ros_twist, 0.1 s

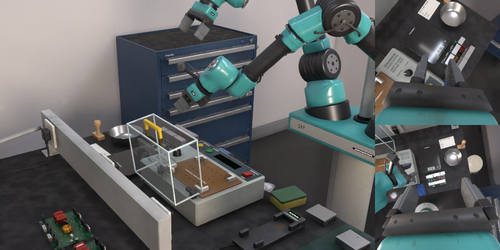R 556 -374 440, 60 -12 -79, -7 -99 9, 94. L 679 -256 222, 37 -61 -70, -90 -43 -10, 40. Camera 1502 906 761, -54 -74 -40, -81 59 0

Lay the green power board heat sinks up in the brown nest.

right_twist: {linear: {x: 0.000, y: 0.000, z: 0.000}, angular: {x: 0.00, y: 0.00, z: 0.00}}
right_gripper: {position: 0.094}
left_twist: {linear: {x: -0.153, y: -0.150, z: -0.070}, angular: {x: 0.04, y: 0.12, z: -0.70}}
left_gripper: {position: 0.040}
